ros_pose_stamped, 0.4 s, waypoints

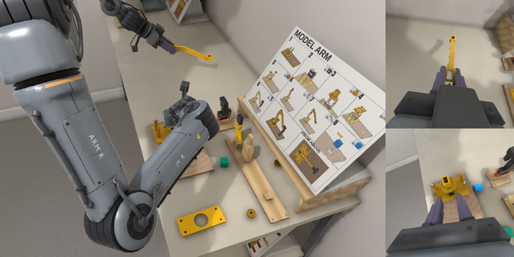R 297 -13 129, 3 65 -76, 99 -13 -7, 33. L 393 398 147, 74 -9 -67, -12 -99 0, 22. Base. Camera 140 -680 793, 21 67 -71, 95 -30 1
right_pose: {position: {x: 0.2974, y: -0.0128, z: 0.1293}, orientation: {x: -0.713, y: -0.610, z: -0.237, w: 0.252}}
right_gripper: {position: 0.0329}
left_pose: {position: {x: 0.3932, y: 0.3980, z: 0.1471}, orientation: {x: 0.912, y: -0.056, z: 0.406, w: 0.027}}
left_gripper: {position: 0.0221}
base: {forward: 0.0000, left: 0.0000, turn_left: 0.000}

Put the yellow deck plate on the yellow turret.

right_pose: {position: {x: 0.2895, y: -0.0949, z: 0.1276}, orientation: {x: -0.825, y: -0.493, z: -0.189, w: 0.200}}
right_gripper: {position: 0.0729}
left_pose: {position: {x: 0.3934, y: 0.3981, z: 0.1474}, orientation: {x: 0.911, y: -0.056, z: 0.407, w: 0.026}}
left_gripper: {position: 0.0002}
base: {forward: 0.0000, left: 0.0001, turn_left: 0.000}
